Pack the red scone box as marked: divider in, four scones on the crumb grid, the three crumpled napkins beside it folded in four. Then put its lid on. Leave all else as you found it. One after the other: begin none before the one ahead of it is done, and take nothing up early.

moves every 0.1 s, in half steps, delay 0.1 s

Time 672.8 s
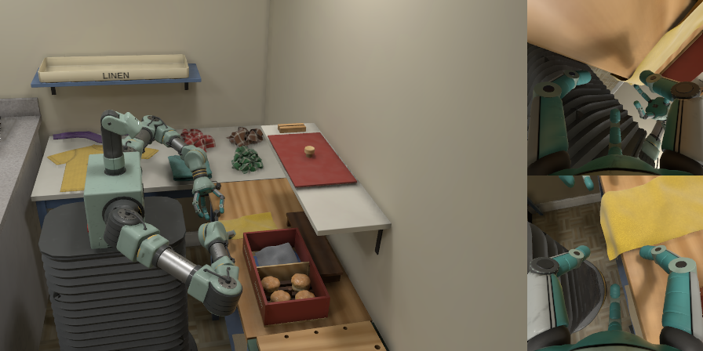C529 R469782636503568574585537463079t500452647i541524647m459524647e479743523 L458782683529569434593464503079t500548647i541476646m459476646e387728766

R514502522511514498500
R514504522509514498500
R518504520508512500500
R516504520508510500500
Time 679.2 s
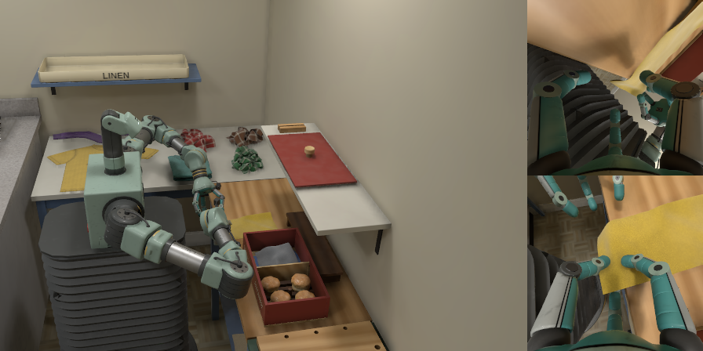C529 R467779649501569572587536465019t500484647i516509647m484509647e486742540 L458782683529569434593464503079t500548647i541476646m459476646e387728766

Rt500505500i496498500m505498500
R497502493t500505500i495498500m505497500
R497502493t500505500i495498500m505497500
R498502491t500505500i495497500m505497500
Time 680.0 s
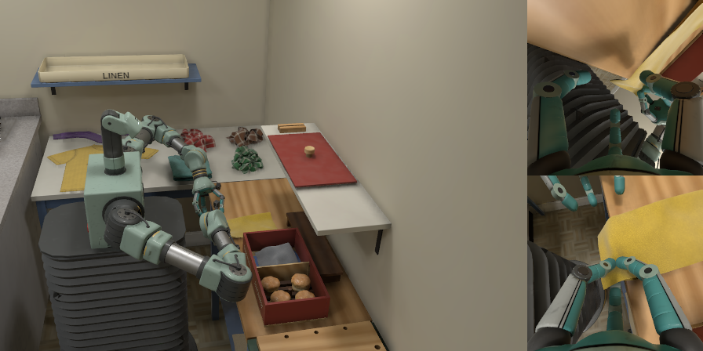C529 R467780647501569572587536465002t500493648i509504649m490506649e485743538 L458782683529569434593464503079t500548647i541476646m459476646e387728766

Rt500504498i495498498m507495497
Rt500512493i485493491m518488490
Rt500519487i476487481m527483481
Rt500525484i469484475m533480474
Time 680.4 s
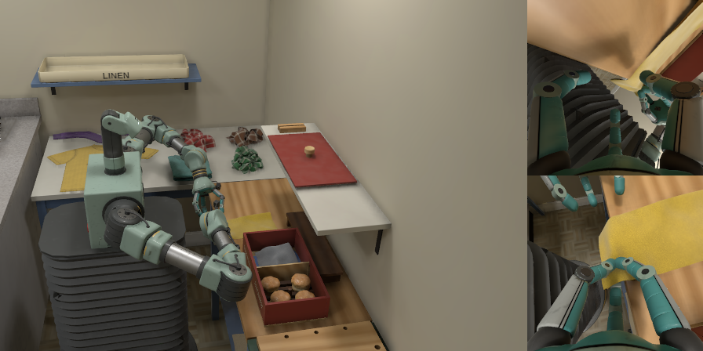C529 R467780647501569572587536465001t500495648i508503649m490507649e485743538 L458782683529569434593464503079t500548647i541476646m459476646e387728766

hold
Rt500524484
hold
hold
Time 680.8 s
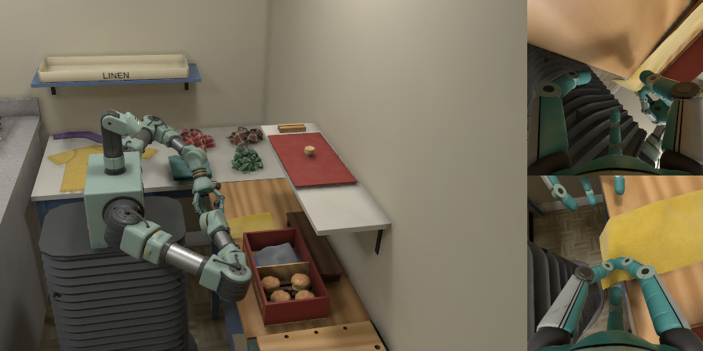C529 R467780647501569572587536465000t500496648i507502648m491507649e485743538 L458782683529569434593464503079t500548647i541476646m459476646e387728766

hold
hold
hold
hold
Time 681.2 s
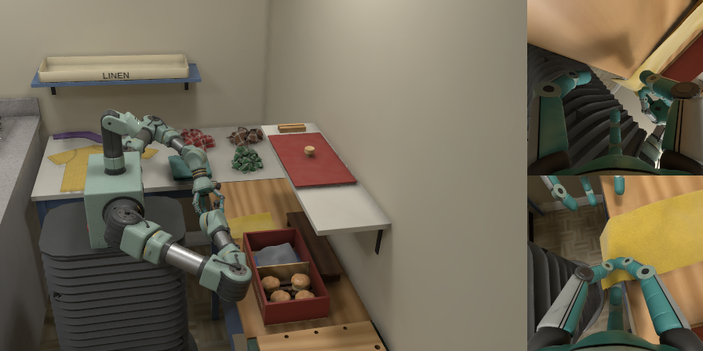C529 R467780647501569572587536465000t500496647i507502648m492507649e485743538 L458782683529569434593464503079t500548647i541476646m459476646e387728766

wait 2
L503498495498500500500
L506498493
L511500488495498497500
L511500486493498496500
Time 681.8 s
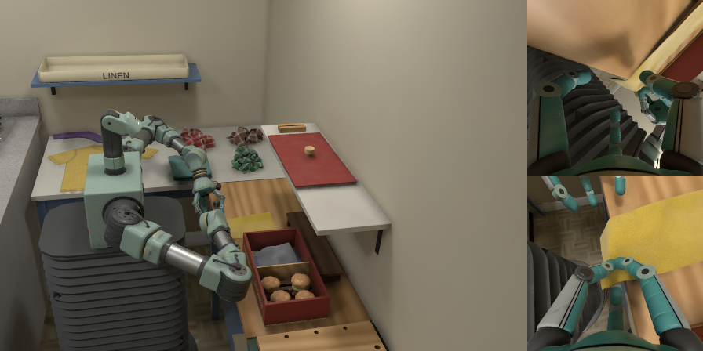C529 R467780647501569572587536465000t500496647i507502648m492507649e485743538 L458782682529569434593464504079t500548647i541476646m459476646e388728766

L515500481491498496500
L515498479491498496500
L516500477491498494500
L516500477491498494500
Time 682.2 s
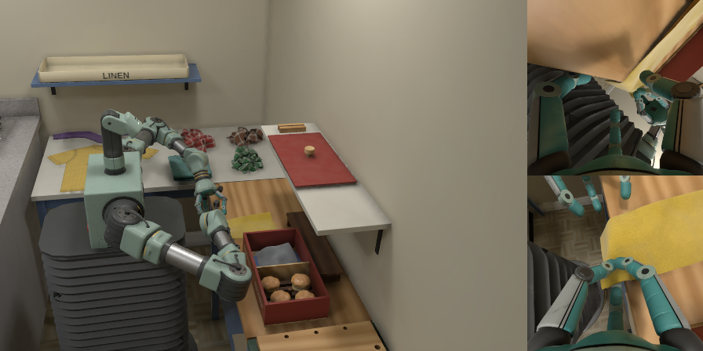C529 R467780648501569572587536465000t500496647i507502648m492507649e485743538 L461782680531565431592462506079t500548647i541476646m459476646e390730765

L514500474493500496500
L512500474493500496500
L510500474495500497500
L508498473
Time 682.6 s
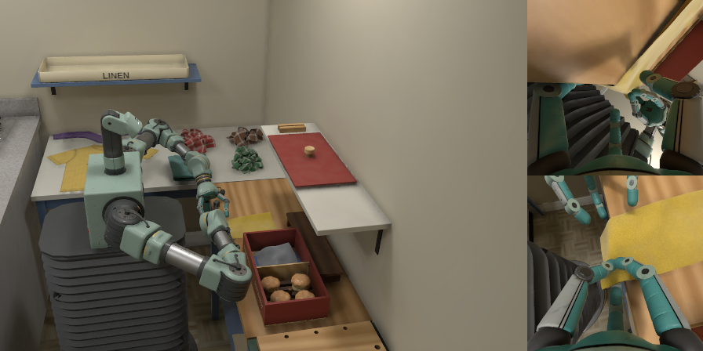C529 R467780647501569572587536465000t500496647i507502648m492507649e485743538 L464783675533560427591460509079t500548647i541476646m459476646e394732765

L507498471e530504495
L507498471498500500500e530498496
L505498470e530504493
L505496470e530504493
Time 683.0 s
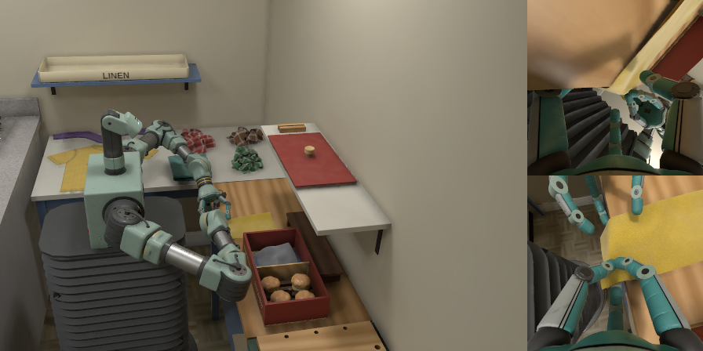C529 R467780647501569572587536465000t500496647i507502648m492507649e485743538 L465783671534559427591460510079t500548647i541476646m459476646e398733764

L503496470
L503496470
L502498472
L501496476
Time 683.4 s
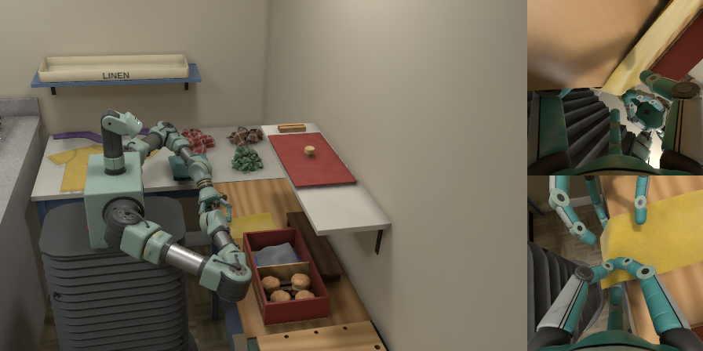C529 R467780647501569572587536465000t500496647i507502648m492507649e485743538 L466783666534558426591460510079t500548647i541476646m459476646e403734762

L503496480
L501496486
hold
L499498496
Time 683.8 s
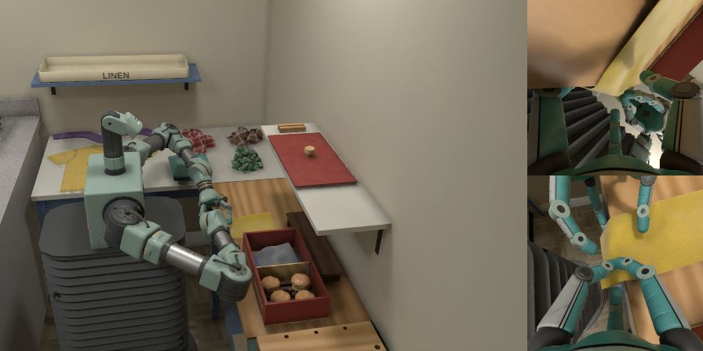C529 R467780647501569572587536465000t500496647i507502648m492507649e485743538 L467783663534559426591460510079t500548647i541476646m459476646e406734762

hold
hold
L494496499t500492500i493504500m507504500
L492496498t500488500i490506500m510506500
L490494500502500500500t500488500i490506500m510506500
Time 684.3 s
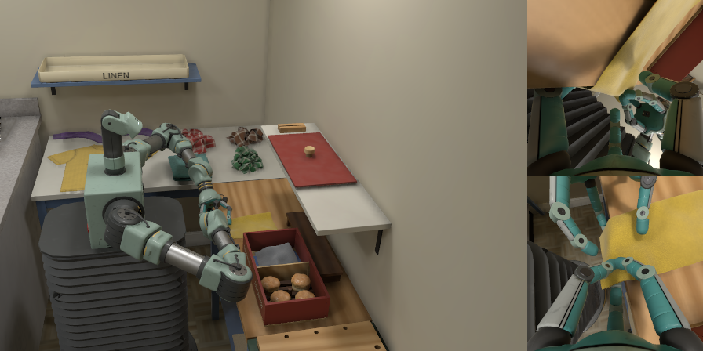C529 R467780647501569572587536465000t500496647i507502648m492507649e485743538 L466783663534559426591460510068t500541647i536479646m463479646e405734762

L492494498504500501500t500488500i490506500m510506500
L492492498506500501500t500488500i490506500m510506500
L492494498506500501500t500495500i491505500m509505500
L492492500505500503500t500495500i496502500m504502500
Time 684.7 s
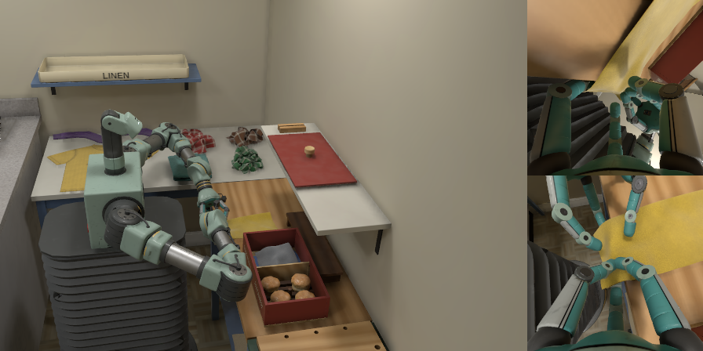C529 R467780647501569572587536465000t500496647i507502648m492507649e486743538 L465782663533560428591460509043t500528647i526485647m474485646e405734762

L492494500505500503500t500499500m501500500
L494492501505500503500t500493498i494503498m505503498
L494492499506502501500t500499500i499501500m502501500
L494492501506502501500t500496498i495503498m505503498
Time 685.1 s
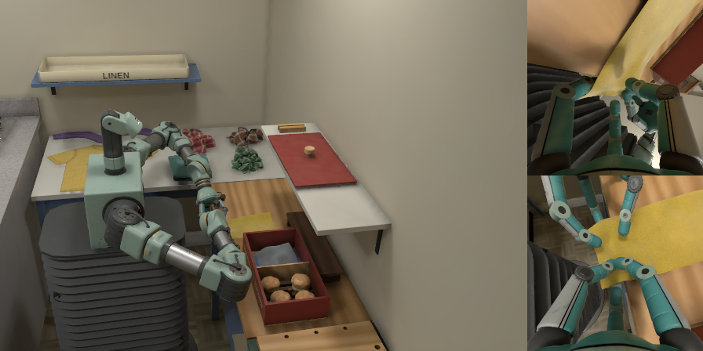C529 R467780647501569572587536465000t500496647i507502648m492507649e486743538 L464781663532563430592461507032t500523646i521488646m479488645e406732762

L494492501506502501500t500502501i501499501m499500501
L494492501505500503500
L496492501505500503500
L496490501505500503500
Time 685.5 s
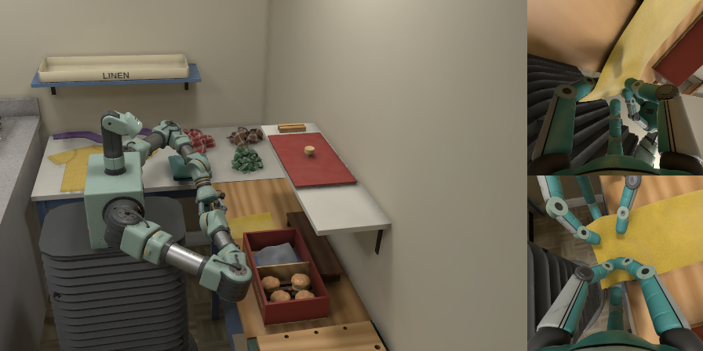C529 R467780647501569572587536465000t500496647i507502648m492507649e486743538 L463780664531566432593463506033t500525647i521488646m478488646e406731762

L496490499506500501500
L496488499506502501500
L497488497506502501500
L498490498
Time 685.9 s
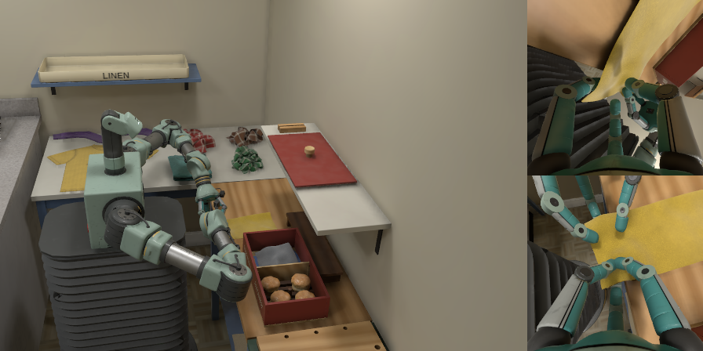C529 R467780647501569572587536465000t500496647i507502648m492507649e486743538 L463779664530568433593463504034t500525647i521487647m478488646e407730762

hold
hold
hold
L498500500t500496500i497502500m503502500
L495500503t500495500i496503500m504502500
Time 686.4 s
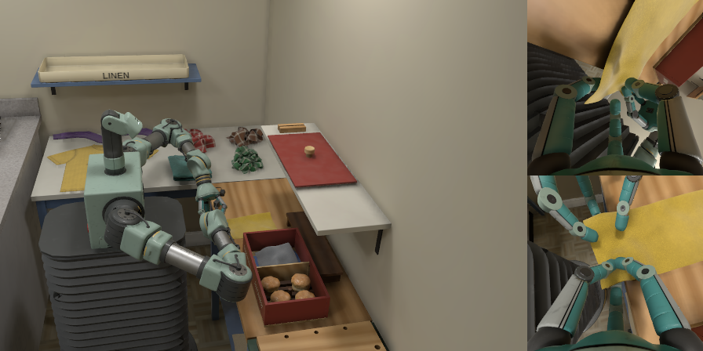C529 R467780647501569572587536465000t500496647i507502648m492507649e486743538 L463778664529569434593464503034t500525647i521487647m478488646e408729761

L495502503t500495500
L495502505t500495500i496503500m504502500
L495502503t500495500i496502500m504502500
L495502503t500495500i495502500m504502500
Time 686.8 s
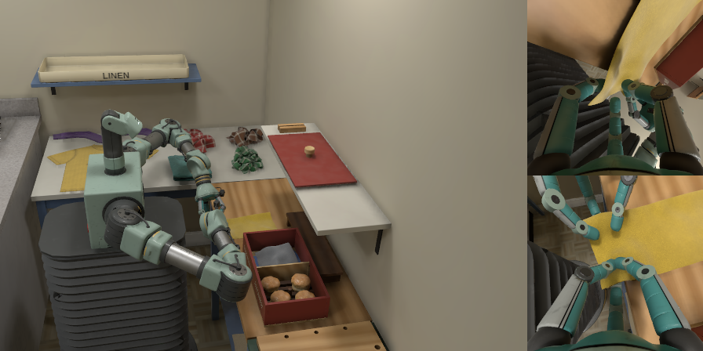C529 R467780647501569572587536465000t500496647i507502648m492507649e486743538 L462779665529569434593464503021t500518647i516491647m483490646e407729762

L495502503t500495500i495502500m504502500
L495502503t500495500i495503500m504502500
L495502503t500495500i495503500m504502500
L495502503t500495500i495503500m504502500
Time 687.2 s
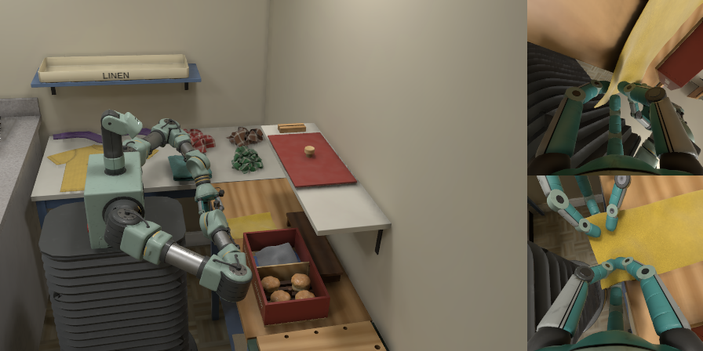C529 R467780647501569572587536465000t500496647i507502648m492507649e486743538 L462780666529569434593464503011t500512647i512493647m487492647e406729762

L495502503t500495500i495503500m504503500
L495500503t500495500i495503500m504503500
Lt500494500i494504499m505503500
Lt500493499i495503498m506502499
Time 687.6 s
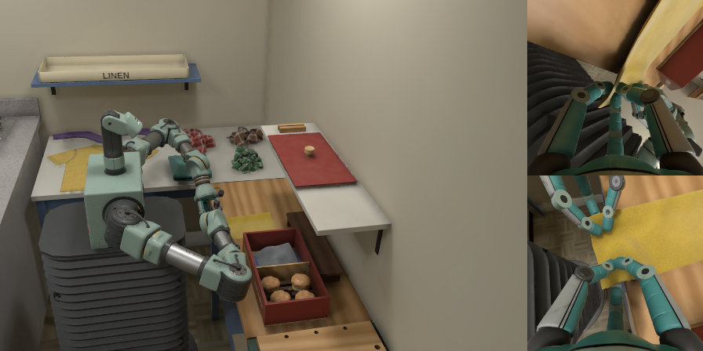C529 R467780647501569572587536465000t500496647i507502648m492507649e486743538 L461780667529569434593464503004t500508648i509494649m490496647e404730763

Lt500492498i497502497m506503499
Lt500497498i497503497m507503499
hold
Lt500496498
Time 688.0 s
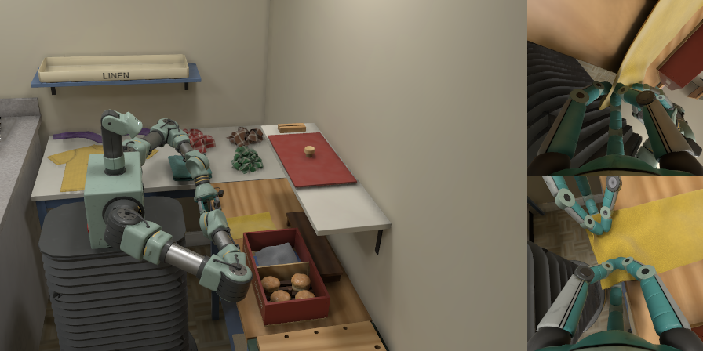C529 R467780647501569572587536465000t500496647i507502648m492507649e486743538 L461780667529569434593464503001t500506648i510492649m493497648e404730763

Lt500487494i486509492m513506492
Lt500480489i477515484m522511483
R502496500500500502500 L502494498500498502500t500475484i470519476m528516475
R506490499499502504500 L508488500t500475484
R514482501501504506500 L518480502499496506500
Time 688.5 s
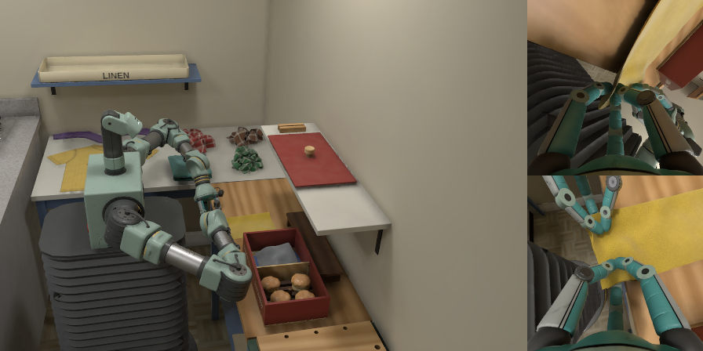C529 R467780648500569572586536465000t500496647i507502648m492507649e486743538 L462780667529569434593464504000t500505648i509493648m494497648e404730763

R522474501500508510500 L528474504496494507500
R528468502499512514500 L536468504496492509500e521480497
R534460504498514516500 L540462505495490511500
R536456504500516518500 L542456505495488513500
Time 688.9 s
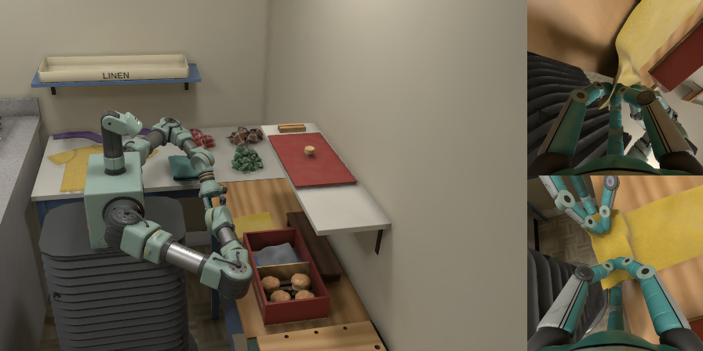C529 R472776648499570572582541461000t500496647i507502648m492508649e486740537 L467776668529569434595469508000t500505648i509493648m494497648e407728762

R538454505501520521500 L540454505493486515500
R536454504501522523500 L538452505490484516500
R534454506502522525500 L536454504490484516500
R532454505502520525500 L534454506490484516500
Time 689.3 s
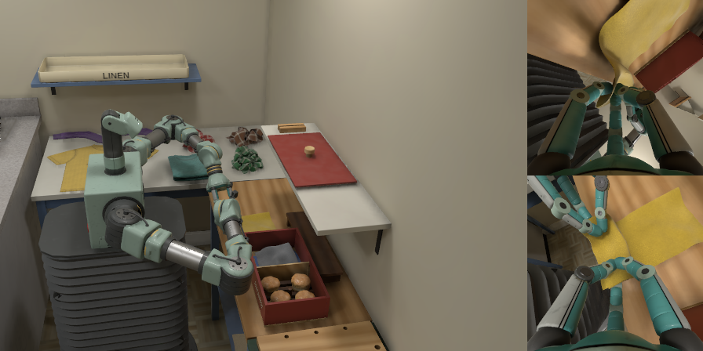C529 R479768649499569572569553451000t500496647i507502648m492508649e487736538 L475768669528569433596479518000t500505648i509493648m494497648e411724761

R530454505502520525500 L532454505490484516500
R526452502503520523500 L528452502490484516500
R522448501503522523500 L522448501490484516500
R518444500502520525500 L516444500490484518500
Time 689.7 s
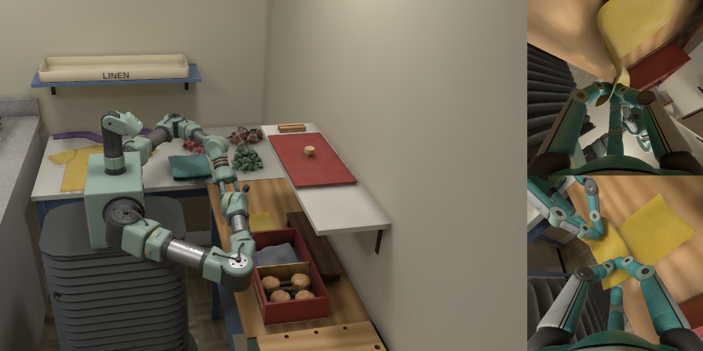C529 R484760650497568574554563444000t500496647i507502648m493508649e487733538 L480760670527567431595490528000t500505648i509493648m494497648e414721760

R513440497501520525500 L513440499490484518500
R509438496501518525500 L509438498492484519500
R507436495499518524500 L507438497492486519500
R507436495499516524500 L505436497492486517500
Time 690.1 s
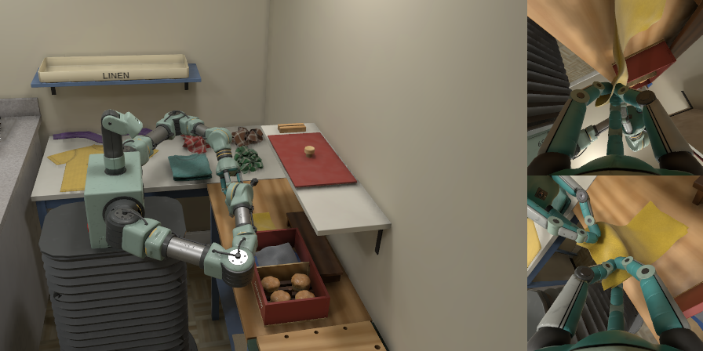C529 R486750650496567574538570439000t500496647i508502648m493509649e488729538 L482750670526567430593503538000t500505648i509493648m494497648e416717759

R505436495499516522500 L505436497492488517500
R505436495500514518500 L505434495494488515500e514468491
R504436493500514516500 L505436495494490515500e515464489
R506436493499512514500 L506436493495490513500
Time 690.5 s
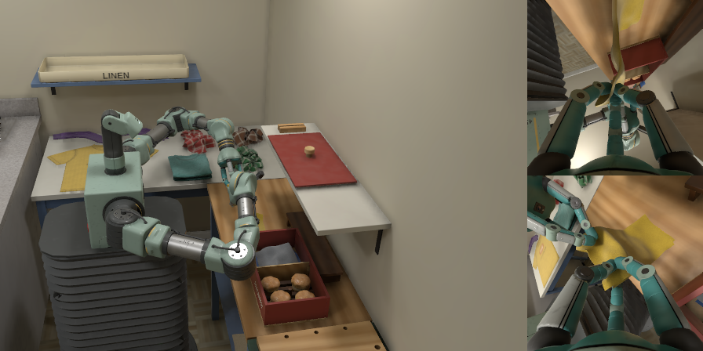C529 R487741649494567574525573436000t500496647i508502648m494509649e489725539 L483740669525566429589512543000t500505648i509493648m494497648e417714758

R508436492499510514500 L508438494495490511500
R510436494499508512500 L510436494496490509500
R510436492500508510500 L510436494498492510500
R510438492500508508500 L510436492498494508500
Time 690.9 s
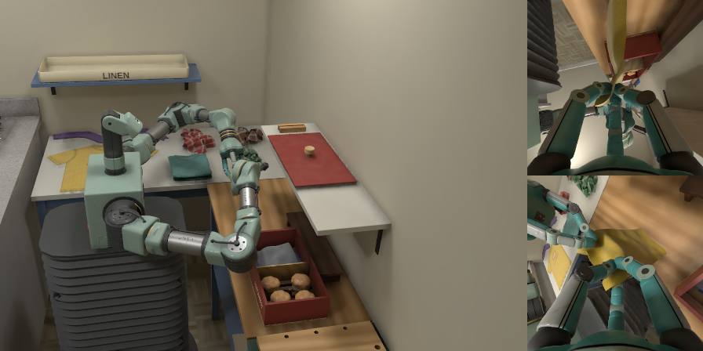C529 R489729648493567574514574435000t500496647i508502648m494509649e489717540 L485729668525566429585520548000t500505648i509493648m494497648e419706755

R510436490499506506500 L509436490499494506500
R509436490 L509436490
R507436489500502500500 L509438490
R505438489500502498500 L507438489500498498500
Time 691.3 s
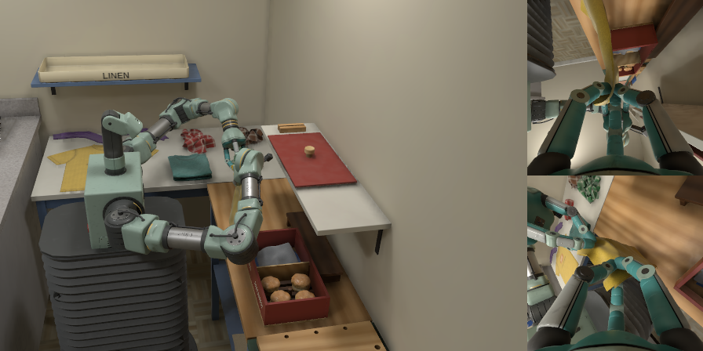C529 R491719647493567574510574434000t500496647i508502648m494509649e489712541 L487719667525566429583523550000t500505648i509493648m494497648e421702753

R505438487501502496500 L505438487
R505436487501502494500 L503436486501498496500
R504436484501502494500 L504436484501498494500
R504440484501502494500 L503440486501498494500
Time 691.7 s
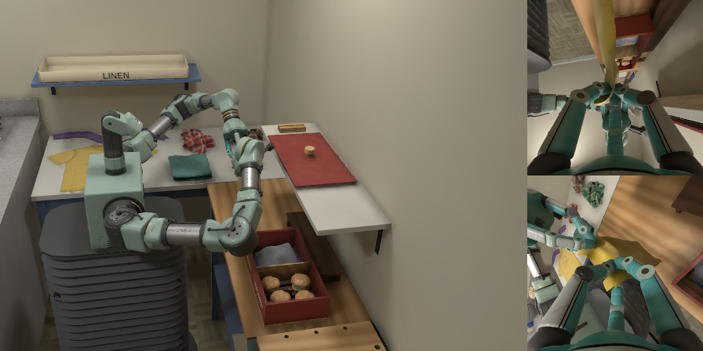C529 R492709645496567575511574434000t500496647i508502648m494509649e488706541 L488709665526566430583521551000t500505648i509493648m494497648e424697751

R501446486501504494500 L502446484502498492500
R501456488 L501456488
R500466490501502496500 L500464490501498496500
R500478492 L499476494500498498500
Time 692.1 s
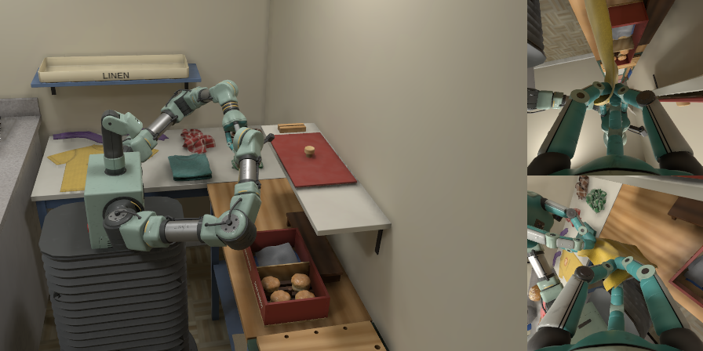C529 R493700643499566575512575434000t500496647i508502648m494509649e486699540 L489700663530566431583518552000t500505648i509493648m494497648e425691747

R499488496
hold
hold
hold
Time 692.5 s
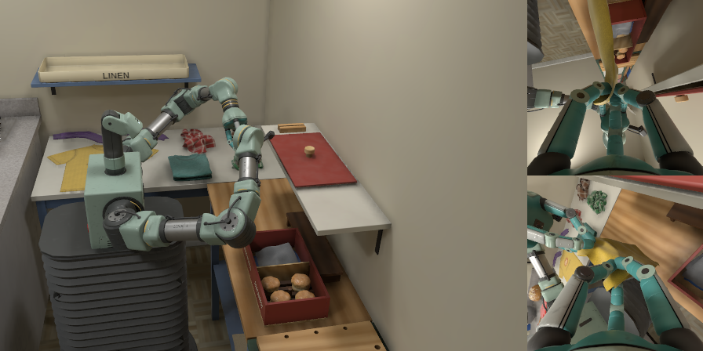C529 R493698642499566575512575435000t500496647i508502648m494509649e486698540 L489698663530566431583517553000t500505648i509493648m494497648e425690747

hold
hold
hold
hold
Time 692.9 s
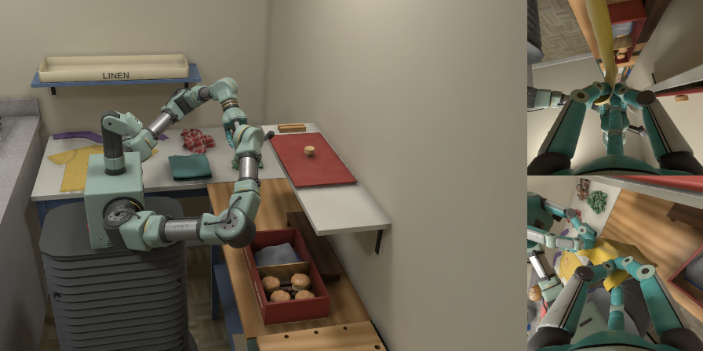C529 R493698642499566575512575435000t500496647i508502648m494509649e486698540 L489698663530566431583517553000t500505648i509493648m494497648e425690747

hold
hold
hold
hold
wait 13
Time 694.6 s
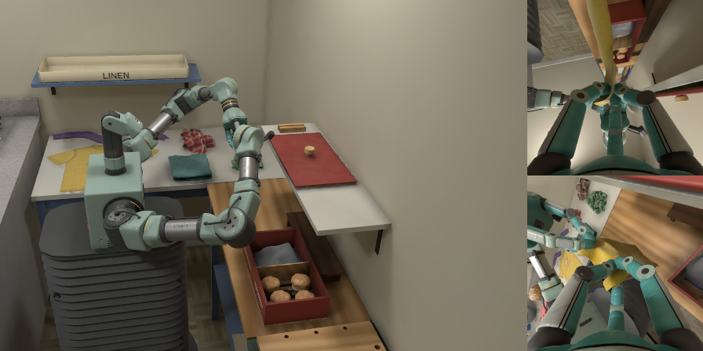C529 R493698642499566575512575435000t500496647i508502648m494509649e486698540 L489698663530566431583517553000t500505648i509493648m494497648e425690747

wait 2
R498496498
R500494492500500498500 L500496492500500498500
R501492486501500496500 L501494486
R504488474501502494500 L504490474501500496500
R508486467502502492500 L508486467
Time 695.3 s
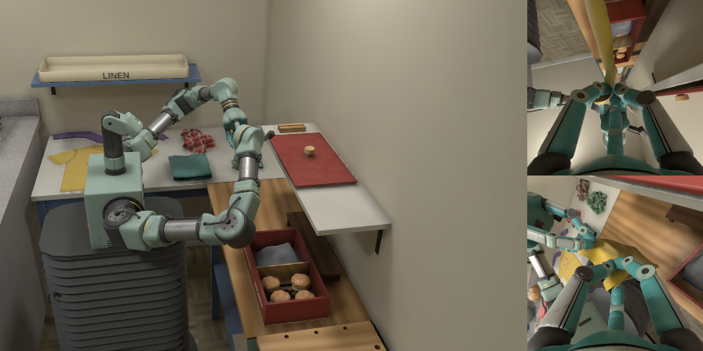C529 R494698640500566575513575435000t500496647i508502648m494509649e485698539 L490698661531565431583517553000t500505648i509493648m494497648e426689746

R510484457502500492500 L510486457501500496500
R511484453502500490500 L511486453501500496500
R512486449502500490500 L512488449501500494500
R510488449502502490500 L512490449501500494500
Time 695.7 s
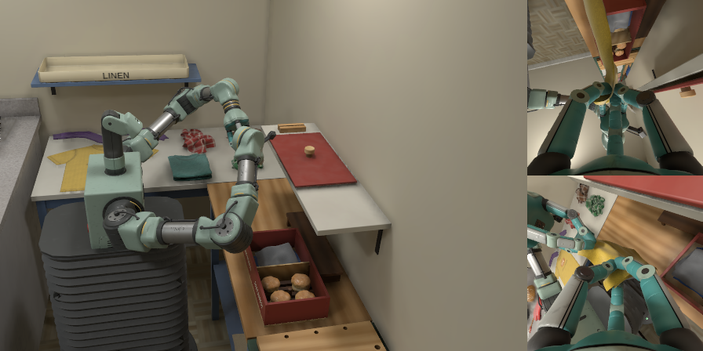C529 R496696634504565576516575435000t500496647i508502648m494509649e483698534 L491696654532565431583515553000t500505648i509492648m494497648e429687743

R510492449500502490500 L512492449e526480469
R510494449500502492500 L509494451501498496500
R509494451500500492500 L509496451501498496500
R509494451500500492500 L510496449501498496500
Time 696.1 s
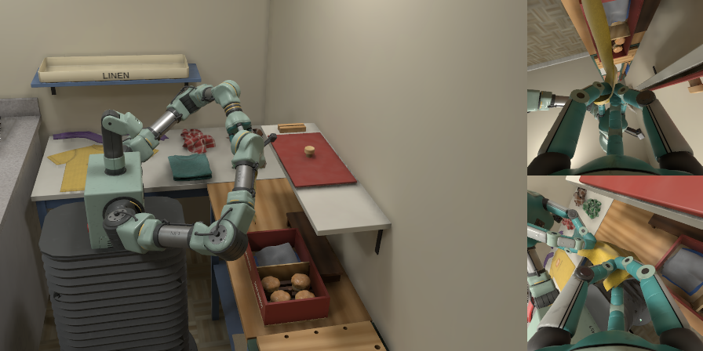C529 R498695625508564576520574436000t500496647i508502648m494509649e480699527 L494695646534565432584512554000t500505648i509492648m494497648e433684738

R509496451500502492500 L512498449501500496500
R512496449500502492500 L510496449501500496500
R510496449500502492500 L509498451501500496500
R510496449500502492500 L509496451501498496500
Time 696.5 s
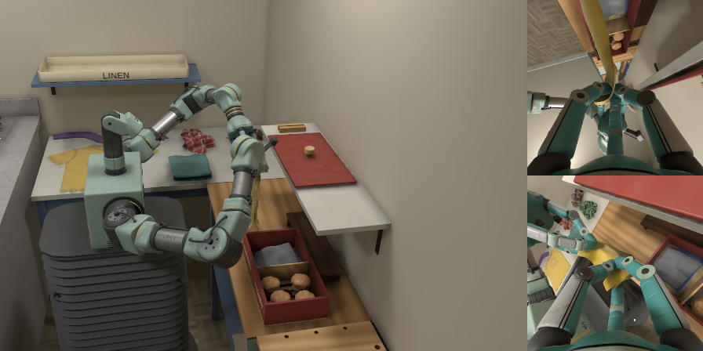C529 R500694617512564576523573436000t500496647i508502648m494509649e477700521 L496695637536564432584510554000t500505648i509492648m494497648e437681732

R507496450500502490500 L509498451501500494500
R509496451501502488500 L509498451501500494500
R509498451500502484500 L509500451502500492500
R509500451498502483500 L509500451502498492500
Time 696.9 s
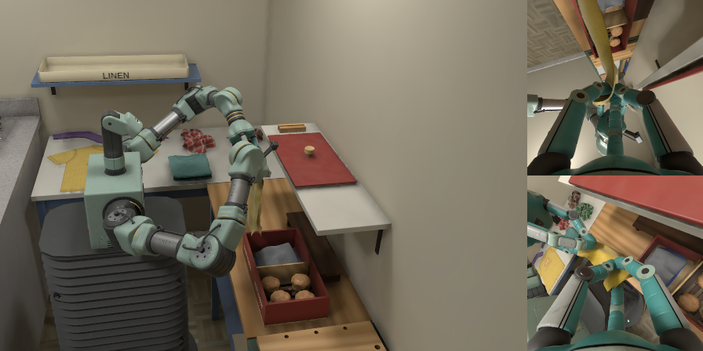C529 R502694607517562576528571436000t500496647i508502648m494509649e471703513 L498695627538564433584507554000t500505648i509492648m494497648e442678724

R509502453496502481500 L509502453502498490500
R509506453497500479500 L509506453502498490500
R505514458497500477500 L507514459502500490500
R504522466499500477500 L506524464502500490500
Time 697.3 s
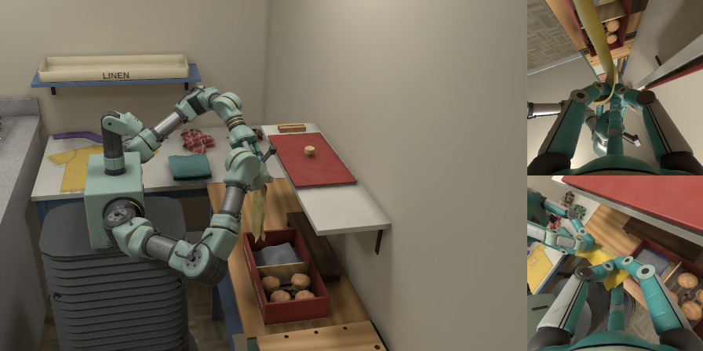C529 R504695599524561575535567434000t500496647i508502648m494509649e468704508 L500696619542563434584502555000t500505648i509492648m494497648e444677720

R501534478500502482500 L503534478502500492500
R499542487501502486500 L498544489501500494500
R497548495 L497548497501500496500
R496548499501500494500 L496548499501500496500
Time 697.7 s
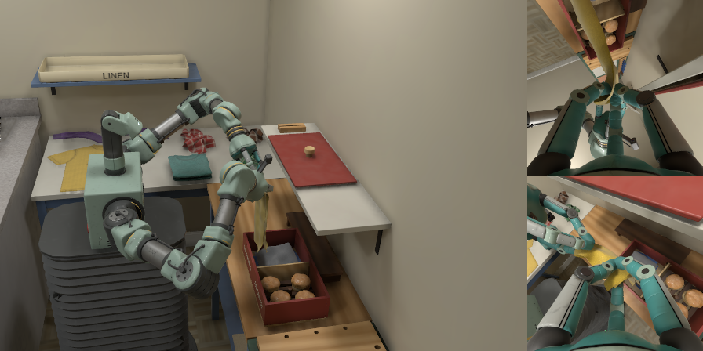C529 R505701595531558575541563434000t500496647i508502648m494509649e463709502 L501702615544562435584498555000t500505648i509492648m494497648e447677717

R496544499 L496544501
R496540499 L496540501
R496530499 L496530501
R498522502 L496522501
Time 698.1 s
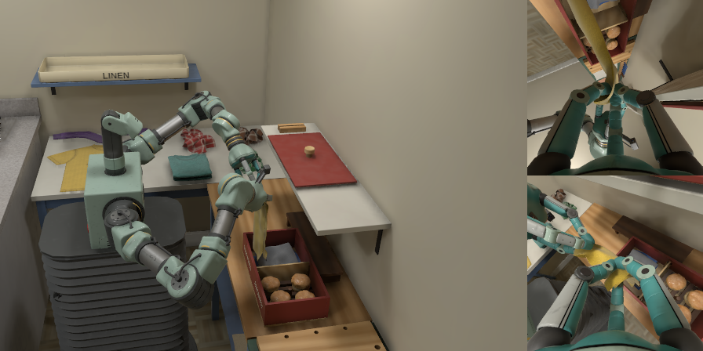C529 R505710595532557576542563435000t500496647i508502648m494509649e459715498 L501711615545561435584497555000t500505648i509492648m494497648e449682718

hold
L497504503
hold
hold
hold
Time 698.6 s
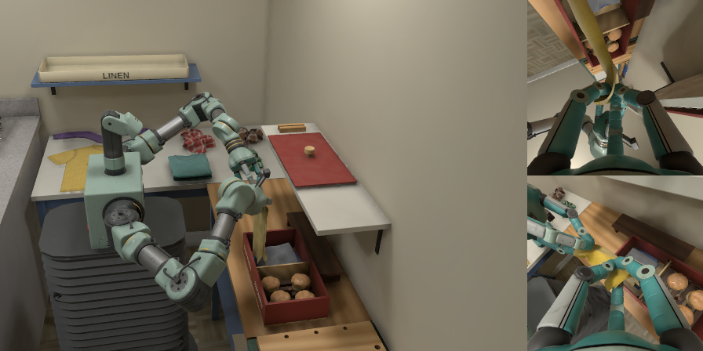C529 R505712595532557576542563435000t500496647i508502648m494509649e459715498 L501713615545561435584497555000t500505648i509492648m494497648e449682719

hold
R495496505 L495496503
hold
hold
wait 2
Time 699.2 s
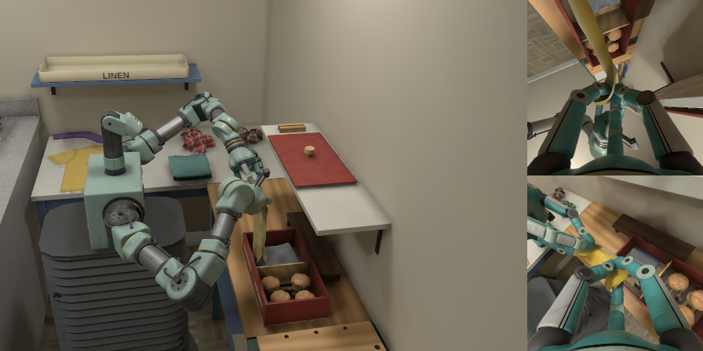C529 R505712595532557576542563435000t500496647i508502648m494509649e459715498 L501713615545562435584497555000t500505648i509492648m494497648e449682719

hold
R498500502 L497502503
R496504501 L495504503
R496510501 L495510503
R493514503 L493514503
